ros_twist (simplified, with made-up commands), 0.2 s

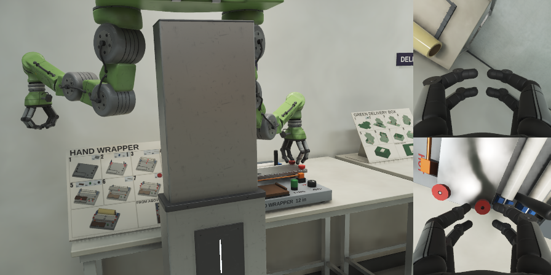R 308 -532 112, -2 1 -100, 93 36 -1, 39, tips 19 -28 146, 18 27 146, -18 27 146, -18 -27 146. L 497 491 311, 0 0 -100, -57 82 0, 14, tips 18 15 131, 18 -15 131, -18 -15 130, -18 15 131. Base. Camera -980 281 462, 94 -30 -15, -31 -95 -4

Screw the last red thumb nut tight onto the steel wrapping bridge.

right_twist: {linear: {x: 0.028, y: 0.018, z: -0.001}, angular: {x: 0.00, y: 0.01, z: 1.93}}
right_gripper: {position: 0.039}
right_thumb: {thumb_x: 0.000, thumb_y: 0.000, thumb_z: 0.000}
right_index: {index_x: 0.000, index_y: 0.000, index_z: 0.000}
right_middle: {middle_x: 0.000, middle_y: 0.000, middle_z: 0.000}
right_ring: {ring_x: 0.000, ring_y: 0.000, ring_z: 0.000}
left_twist: {linear: {x: 0.000, y: 0.000, z: 0.000}, angular: {x: 0.00, y: 0.00, z: 0.00}}
left_gripper: {position: 0.014}
left_thumb: {thumb_x: 0.000, thumb_y: 0.000, thumb_z: 0.000}
left_index: {index_x: 0.000, index_y: 0.000, index_z: 0.000}
left_middle: {middle_x: 0.000, middle_y: 0.000, middle_z: 0.000}
left_ring: {ring_x: 0.000, ring_y: 0.000, ring_z: 0.000}
cmd_vel: {linear: {x: 0.000, y: 0.000}, angular: {z: 0.00}}
